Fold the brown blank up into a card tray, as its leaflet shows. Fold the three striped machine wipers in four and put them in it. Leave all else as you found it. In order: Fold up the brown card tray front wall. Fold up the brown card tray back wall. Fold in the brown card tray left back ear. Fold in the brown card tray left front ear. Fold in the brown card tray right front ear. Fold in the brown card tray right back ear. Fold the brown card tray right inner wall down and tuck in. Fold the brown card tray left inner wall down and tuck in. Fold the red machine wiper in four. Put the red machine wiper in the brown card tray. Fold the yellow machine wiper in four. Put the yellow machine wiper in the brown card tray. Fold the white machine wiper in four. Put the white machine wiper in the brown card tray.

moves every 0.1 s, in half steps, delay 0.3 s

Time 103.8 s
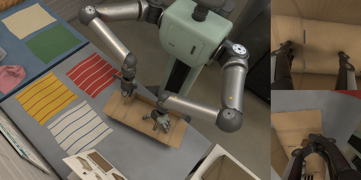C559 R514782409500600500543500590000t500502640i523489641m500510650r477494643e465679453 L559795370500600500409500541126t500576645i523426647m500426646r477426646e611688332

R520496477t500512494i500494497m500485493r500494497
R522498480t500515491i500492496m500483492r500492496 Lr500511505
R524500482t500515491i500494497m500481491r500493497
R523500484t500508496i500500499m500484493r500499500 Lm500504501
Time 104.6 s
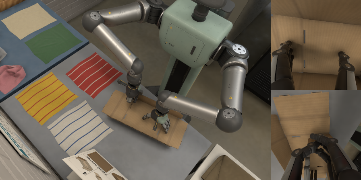C559 R521781399500600500543500590000t500503640i523494642m500511649r477493642e471678442 L558795370500600499409500541126t500575645i523426647m500426647r477426647e610688332

R520504497i500500499
R513502497t500508495i500499499m500483492r500499499
Rt500509495i500498499r500498499
Rt500510494m500482492
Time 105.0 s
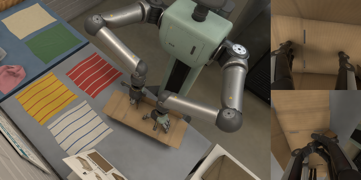C559 R526781397500600500543500590000t500502641i523496643m500511649r477496643e473679437 L559795370500600500409500541126t500576645i523427646m500426646r477426647e610688332

Rt500512493i500497499m500481491r500498499
Rt500509495i500499500m500482492r500499500
Rt500507496i500501501m500483493r500501501 Li500501501
Rt500504498i500503502m500485494r500503502
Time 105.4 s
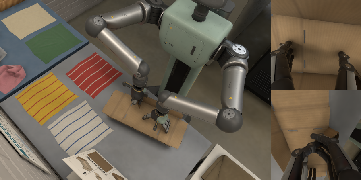C559 R528782397500600500543500590000t500502640i523495642m500511649r477495642e474679436 L559795370500600500409500541126t500576645i523426646m500426646r477426647e611688332

Rt500502499i500504502r500504502
Rt500501500m500486495r500504502 Lm500503502
Rt500502499m500486494
Rt500504498m500485494r500503501
Rt500503498m500487494 Lr500511503
Rt500504498m500486494
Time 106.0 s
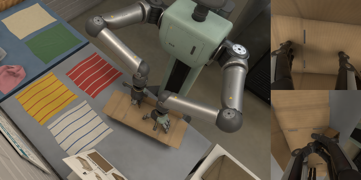C559 R528781397500600499543500590000t500501641i523497644m500511649r477495643e474679436 L559795370500600500409500541126t500576645i523426647m500426647r477426647e610688332

Rt500506496i500499499m500485493r500501500 Lm500503501
Rt500509495i500497499m500483493r500499500
Rt500510494i500497498m500483492
Rt500512493i500496498m500481491r500498499 Lr500510504
Rt500507496i500499500m500484493r500501501
Ri500501501
Rt500505497i500502501m500484493r500503501
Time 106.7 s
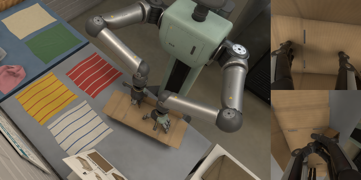C559 R528781397500600499543500590000t500502640i523495642m500511649r477494642e474679436 L559795370500600499409500541126t500576645i523426647m500426647r477426646e610688332

Rt500503499i500503501m500485494r500503502
Rt500504498i500501501
Rt500507496i500499500m500483493r500501501 Lm500504501
Rt500504497i500501500m500485493r500503501
Rt500502499i500502500m500486494r500504502
Rt500504498i500501500m500485493r500502501
Rt500512493i500496498m500481491r500498499 Lt500494503
R492500503
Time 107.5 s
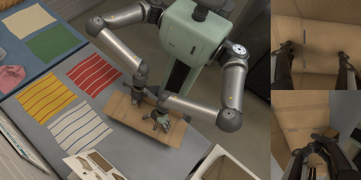C559 R528781397500600499543500590000t500502640i523497643m500511649r477495642e474679436 L559795370500600499409500541126t500576645i523426647m500426646r477426647e610688332

R482496504t500510494i500497499m500482492r500499500
R473494508503500500500t500505497i500501501m500484493r500503502 Lm500503501
R468496515t500503499i500503502m500485494r500505503e486490524
R466498521t500502499i500504502 Lt500494502
R465502527 Li500501501
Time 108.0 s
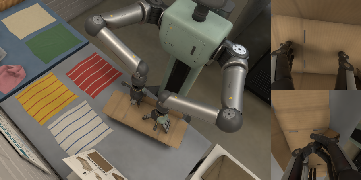C559 R526781397500600499543500590000t500504640i523494642m500511649r477492641e473679438 L559795370500600500409500541126t500576645i523426647m500426646r477426647e611688332

R469504532t500501499m500487494r500503501
R471506535t500504498i500501500m500485494r500501500
R477508536t500507496i500498499m500484493r500499499
R486508537t500510494i500496498m500482492r500496498 Lt500494502
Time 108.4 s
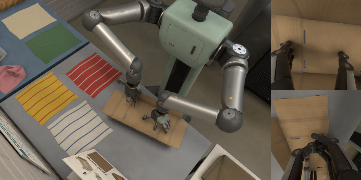C559 R519781402500600501543499590000t500502641i523497644m500511649r477496643e469678445 L559795370500600500409500541126t500576645i523426647m500426646r477426647e611688332

R493508533t500510494i500496498
R495506526t500509495i500498499
R498504517t500507496m500483492r500499500
R501502507t500506497i500501501m500483493r500501501 Li500502500m500503502
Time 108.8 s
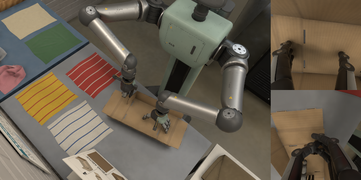C559 R514782409501600501543499590000t500502640i523497643m500511649r477497643e465679453 L558795370500600499409500541126t500576645i523426647m500426646r477426647e611688332

Rt500505497m500484493
Rt500504498i500502501r500502501
Rt500502499i500503501m500485494r500503501
Rt500503499i500502501r500502501
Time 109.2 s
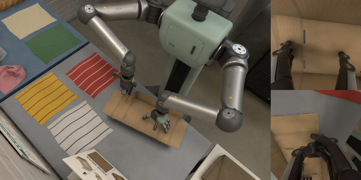C559 R513783414500600501543499590000t500503640i523495643m500511649r477494643e463680456 L558795370500600499409500541126t500576645i523426647m500426647r477426647e610688332

Rt500505497i500500499m500484493r500500499 Lr500510503
Rt500507496i500498499m500483493r500498499 Lm500504501
Rr500499499 Lt500494503
Rt500510494i500497499m500481492r500497499
Rt500509495i500499499m500482492r500498499
Rt500507496i500500499m500483492r500499500
Rt500504498i500502501m500484493r500502501
Rt500506497i500501501m500483493r500501501
Rr500501500
Rt500505497i500501500m500484493r500501500
Rt500503499i500502501m500485494r500502501
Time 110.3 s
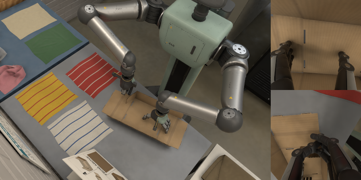C559 R513783414500600501543499590000t500503640i523495643m500511649r477495643e463680456 L559795370500600499409500541126t500576645i523426646m500426647r477426646e611688332

Rt500505497i500501500m500484493r500501500 Lr500509504
Rt500506497i500499500m500483493r500499500 Li500501501
Rt500505497i500499500m500484493r500499500
Rt500506497m500483493r500499500
Rt500504498i500501500m500485493r500501500 Lt500494502i500502501
Rt500502499i500502501m500486494r500502501
Rm500485494
Rt500506497i500499500m500484493r500499500
Rr500499499
Rt500505497i500499499
Rt500502499i500501500m500486494r500501500
Rt500504498i500501500m500485493 Lr500509503
Rt500507496i500499500m500483493r500499500
Rt500509495i500497499m500482492r500498499
Ri500498499
Rt500505497i500501500m500484493r500501500 Lm500503502
Rt500503499i500502501m500485494r500502501
Rt500504498m500484493r500501501
Rt500507496i500499500m500483492r500499500 Lr500510503
